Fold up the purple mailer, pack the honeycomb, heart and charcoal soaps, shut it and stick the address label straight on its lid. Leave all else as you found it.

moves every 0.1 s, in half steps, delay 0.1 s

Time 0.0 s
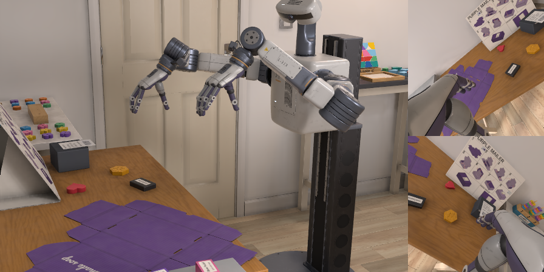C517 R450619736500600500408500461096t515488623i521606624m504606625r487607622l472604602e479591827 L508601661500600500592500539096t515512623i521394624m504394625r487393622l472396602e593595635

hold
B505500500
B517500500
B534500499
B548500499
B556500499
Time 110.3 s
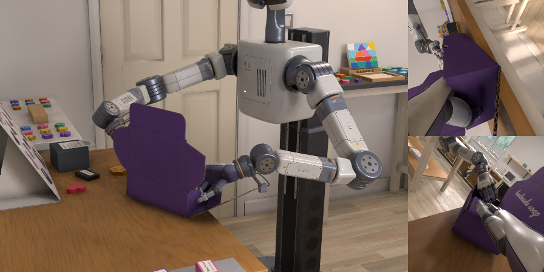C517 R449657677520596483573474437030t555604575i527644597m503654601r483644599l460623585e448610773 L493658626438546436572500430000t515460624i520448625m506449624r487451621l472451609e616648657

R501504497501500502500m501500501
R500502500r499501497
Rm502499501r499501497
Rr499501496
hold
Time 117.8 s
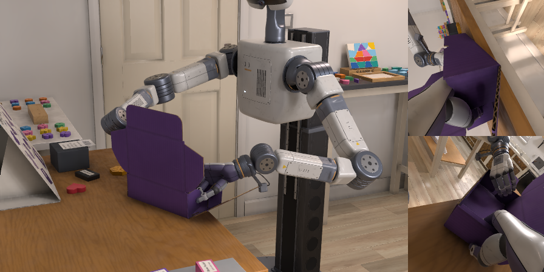C517 R452664666500600500582499443004t515539622i520559623m504558623r488566621l472561609e457605752 L493658626438547437571500430000t514460624i520448625m503449624r488451621l472451609e616648656

Rt505529485i500487496m500493498r500497499l500498500
R503498498t505532483i500486495r500496499
R503496498t505534481i500485494m500492497
Rt505534481i499484494m501491497l500498500 Lt500474488m502509494r500503498
Ri499483493m501490496r500498500
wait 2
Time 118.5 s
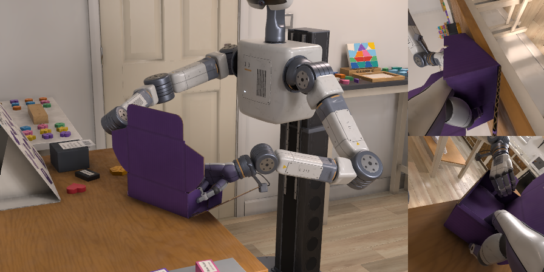C517 R453664667500600500582500443003t515540622i521558624m504558624r488560620l472557609e457605753 L493658626438547437571500430000t514460624i520448625m503450624r487451621l472451609e616647656

Rr500498500
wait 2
Rt504528486i499486495m500492497r500499500
Rt503522490i499490496m500494498
R502504496t502518493i499492498m500495499r500500501
R502508496t501515494i499494498m500496499
R502510496t501513495i499495498m500497499
R503512498t501512496i499496499
R502514499t501511496i500497499m500498499
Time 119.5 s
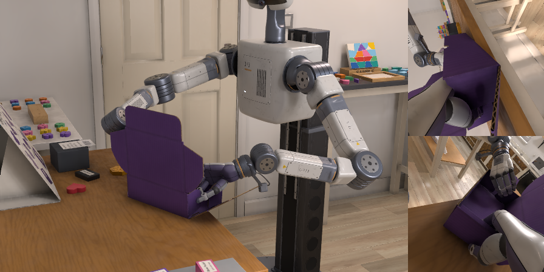C517 R453664666500600500582500443004t515538623i521558624m504557624r488558621l472557609e457605752 L493658626438547437571500430000t514461624i520448625m503449624r487451621l472451609e616647656

R502514499i500498499
R502514499t502511496i500499500
R502512499
R502510499501500502500
hold
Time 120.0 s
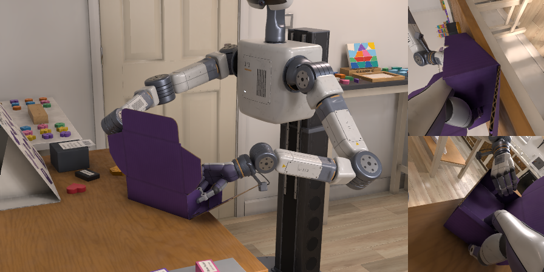C517 R453665666501600500582499443005t515538623i521558624m504558624r488558621l472557609e458606752 L493658626439548437572500430000t514461624i520448625m502449624r487450621l472451609e616648656

hold
R502502499t501505498i500500501m500499500
R502494499t500501500i500500501m500499500
Rt500498500i500503500m500502500r500502500l500502500
R500492500t500498500m500503500r500503500l500503500
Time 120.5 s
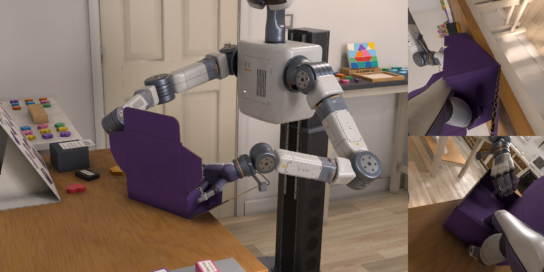C517 R453664666500600500582500443007t515536624i521558625m504558624r488559621l472557609e457606752 L493658626439548437572500430000t514460624i520448625m503449624r487450621l472451609e616648656

R499462498 Lt499474488r501502499
R499426498
R499402498i500498500
R500406500t500499500i500499500r500501500l500504500
R500438500
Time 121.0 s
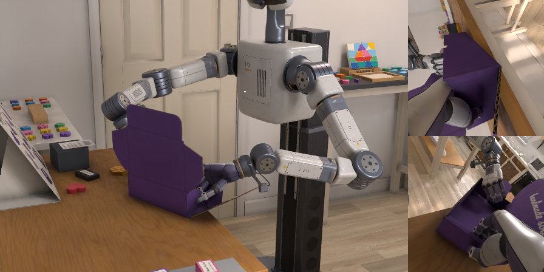C517 R453650666500600500582500443011t515534624i521559624m504561624r488561621l472560609e455600754 L493658626438547437571500430000t514460624i520448625m502449624r487450621l472451609e616648656

R500476500m500501500r500501500l500504500
Rt500498500i500502500r500501500l500503500
Rt500503501i500499501m500497501r500496500l500494500
R499502498t500503501i500499501l500494500
Ri500498501m500496501l501494500
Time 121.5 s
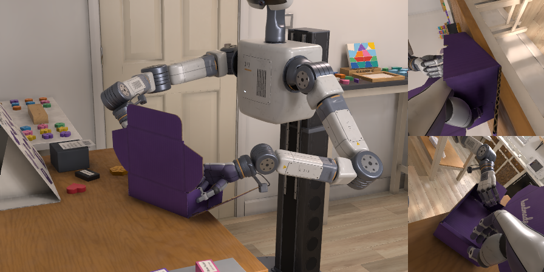C517 R453644666500600500582500443010t515534624i521560625m504560625r488560621l472562610e454597754 L493658626438547437571500430000t514460624i520448625m502449624r487450621l472451609e616647656

Rt500505500i500496500m500495500r500496500l501494500
Rt500505500i500496500m500494500r500496500l500494500
Rt500505500i500495500m500494500r500496500
Rt500505500i500495500r500496500
Rt500501499i500497500m500499499r500494500l500497500
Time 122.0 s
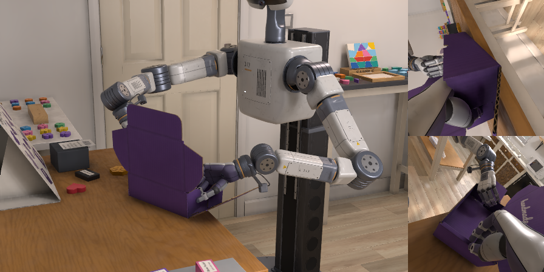C517 R453644666500600500582500443000t515541625i521554626m504552626r488554621l472553610e454597754 L493658626438547437571500430000t514460624i520448625m502449624r487450621l472451609e616647656

Rt501508497i500497498m501497498r500494500l500497500
R497512499t501511496i500495498m501496498r500499500l500499500e500496500
R499520498t501507498i500497499m500497499r500497500l501498500
R498524501t500503500i500498500m500498500
R498524501
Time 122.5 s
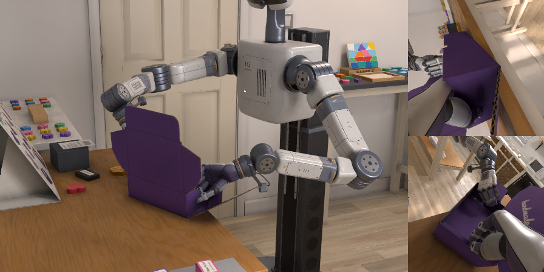C517 R453646666500600500582500443000t515544624i521553626m504550624r488548622l472550610e454596754 L493658626438547437571500430000t514460624i520448625m502449624r487450621l472451609e616647656

R498526501t501506498i499496498m500498500
R501530502
hold
R499526503
R497502502
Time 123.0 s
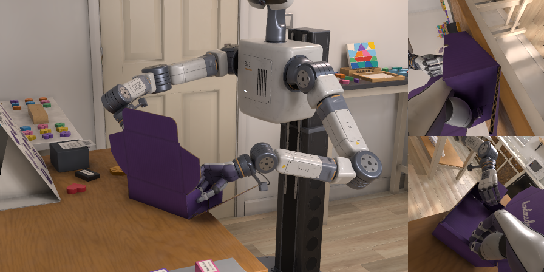C517 R453646666499600498582500443000t514543624i521553625m504549624r488547621l473549610e454597754 L493658626439549437572500430000t514460624i520448625m502449624r487450621l472451609e616647656

R497480502
R498476501t501507498 Li499519491m502511494
Rt501508498i500496499
Rt501509497i500495499r500504500l500504500
R499500498t501510496i500494498m501498498 Li497515493
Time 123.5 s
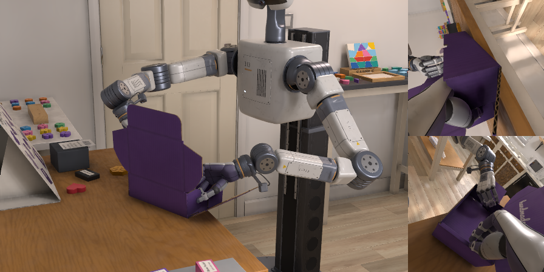C517 R453643666500600500582500443000t515544624i521554626m504550625r488547621l473549610e454595754 L493658626438547437571500430000t514461624i523448625m502450624r487450621l472451609e616647656

hold
Rt502511496i499493497m500497498
Rt502513495i499492497m500496498 Li498518492
R501500497500504500500t501509497i499494498m500497499 Lt499480492i499514494m503508495r500501499
R506496494497516499500t501502499i500497499m500499500 Lt500493498i499505498m501503499r500501500
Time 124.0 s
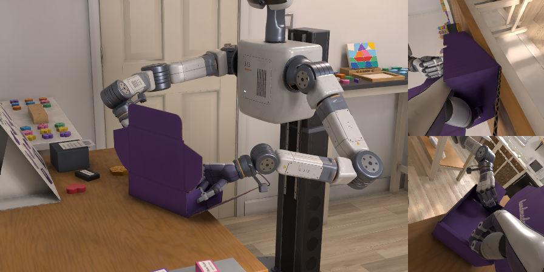C517 R453643666500600500582500443000t515546624i521554626m504550625r488551621l473553610e454595754 L493658626438547437571500430000t514461624i522448626m502450624r487450621l472451609e617647656

R513492490494530499500t500501499i500498499 Lt500501500i499499500m499499500r500499500l500499500
R519488488493540497500 Lt500503500i500497500m499497500r500497500l500496500
R520488487492542495500e474492546 L499502498500500500500t500505500i500495500m499495500r500495500l500495500
R520488487492542498500e477490540 L499482498509496492500t500514500i500487499m500483501r500488501l500480500
R519488486492542498500e481486535 L502460499519492486500i500487500m500488501r500490500
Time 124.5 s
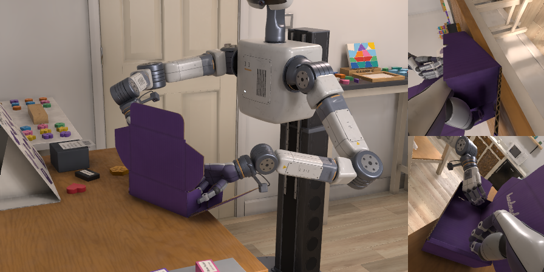C517 R457641664501600495563496423000t515544624i522554625m504550625r488551621l473553610e449595762 L493658626438548438571500430007t514466624i521443626m501445625r487446621l472446609e617647656

R522490486492542498500e485484526 L503444501525488480500t500506500i500491500m502491500r500494500l501488499
R522492486493542497500e489478523 L506444501529488478500t501500500i500497500r500493500
R524496485493542497500e492472517 L510444501530488477500m502499500l500499500
R524498485493542497500 L514446501530488477500
R524502485492542498500t501504499i499497499 L519448500529488478500
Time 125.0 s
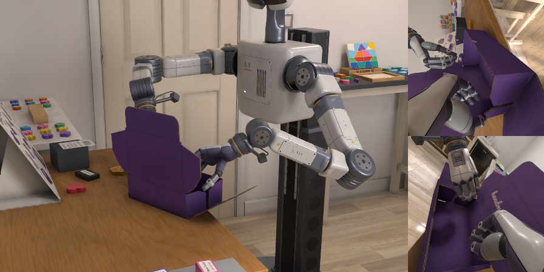C517 R462639660500599489532490406000t515544624i522554625m504550625r488551621l473553610e446590768 L495646627454570446577502437027t515474624i521433625m503433625r487433622l472430609e608644649

R524504485492542498500 L520450502529488478500
R524506485491542496500 L524454501529488478500
R524510485492542495500 L529456501529488478500
R522512486493542497500 L531458500530488477500
R522512486493544497500 L529460501527490479500
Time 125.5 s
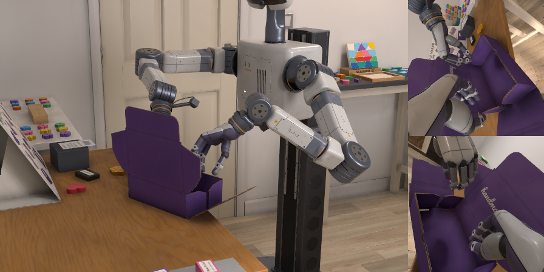C517 R468640656497599483498483401000t515544624i521554625m504550625r488551621l473553610e446584767 L501635628474589462584502446026t515474624i521433625m504433625r487432622l472430609e601635640

R522512486493544497500t500503499 L517474501518494484500
R519510486493540497500 L507490500
R513506490494528499500
hold
hold
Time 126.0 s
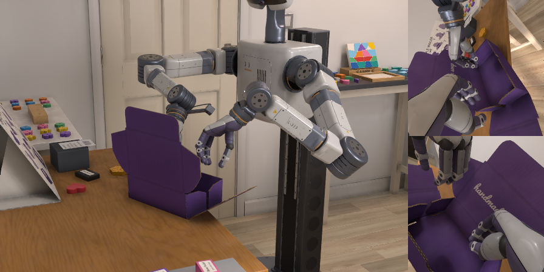C517 R472642653493598480468479408000t515544624i521554625m504550625r488551621l473553610e449589762 L505631628483594471586500449026t515474624i521433625m504433625r487432622l472430609e598631636

hold
hold
R501540497 L539510479505498497500e532500506
R501580497500498500500i500498499 L579518456511498491500e563492511
R502606496 L605520442513498487500e580484512
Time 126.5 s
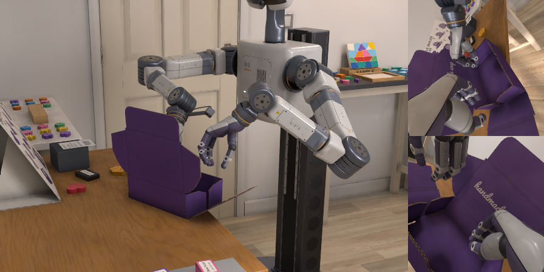C517 R472647653493598480468479408000t515544624i521554625m504550625r488551621l473553610e449590761 L509632626484595472586499449026t515474624i521433625m504433625r487432622l472430609e600631636

R502598496500498500500 L606518444513498487500e576480512
R502576499 L603522453513498487500e569488516
R500544500 L595528463512498488500
R500526500 L584538472512500488500
R500522500 L572548477510500487500
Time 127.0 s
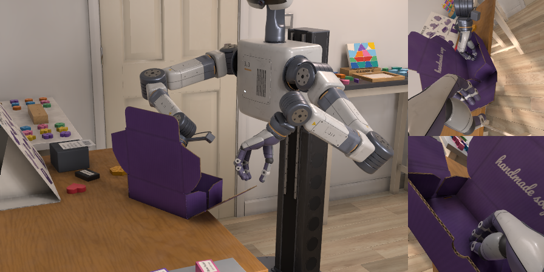C517 R472664652494598480469479407000t514544624i521554625m504550625r488551621l473553610e452603760 L534638615494598483587497450026t515474624i521433625m504433625r487432622l472430609e618628640

R500522500t502514495i499491497m501496498 L567568475510498487500
Rt504524488i499485494m501492496 L563584473512498485500
Rt505529484i499482492m501490495 L564598470515498486500
Ri498481491 L562594471513498487500
R498518501 L541562482508498490500
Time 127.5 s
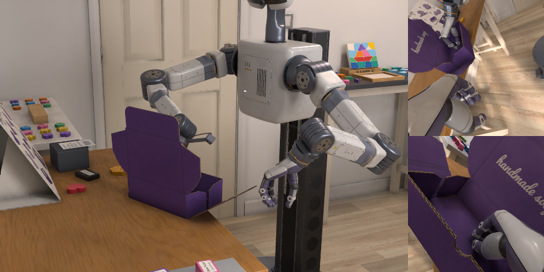C517 R472665652493598479469478407000t514548622i518555626m504549624r488551621l473553610e452604760 L552656610505600494587493451026t515474624i521433625m504433625r487432622l472430609e625631647

Rm501492496
hold
L498500497
hold
hold
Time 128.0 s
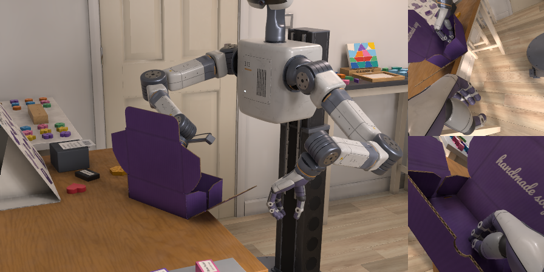C517 R472665652493598479469478407000t515549622i522554626m505549624r488551621l473553610e452604760 L556661608508600496587491451026t515474624i521433625m504433625r487432622l472430609e627632649

Lt504498500i501496501m500499500
L497500499t528485497i502477500m500487504r500495501l500499500
Lt547466485i503450491m500465504r499480503l497491500
Lt544450469i504441480m500435491r497453497l492474495
Lt518443458i503455477m501436478r497441483l490459485
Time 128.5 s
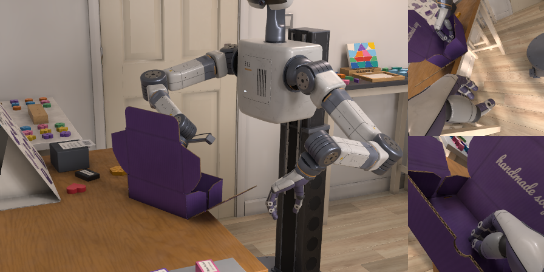C517 R472665652493597479469478407000t515549622i522554626m505549624r488551621l473553610e452604760 L556661609508600496587491451036t555452617i523394622m504406630r486417624l470423609e627632649

Lt494455465i502475481r497450475l492462480
Lt487474479i501489489m501484488l496478484
Rt504525485i497482492m499493497 Lt493491493i501494494m500491492r499489490l498490490
Ri498483492 Lt494497499m500493493r500495495l499495494
L500494504500492500500
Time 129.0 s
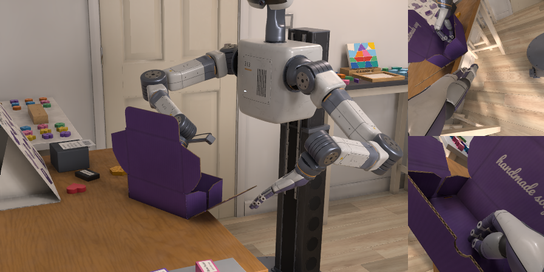C517 R472665652493597479469478407000t515555620i525550625m503548623r488551621l473553610e452604760 L556661609508600496587491451030t559398575i527356597m504349605r482357599l460379587e627632649

Rt503510493i495493496 L503480520500478500500t497499500i500499498
Rt502504498 L493466528500478500500
L475454525500496500500
Rt504504498i497493497m502497499 L453450515500516500500i500499498
Rm501498500 L441450508500530500500i500499498
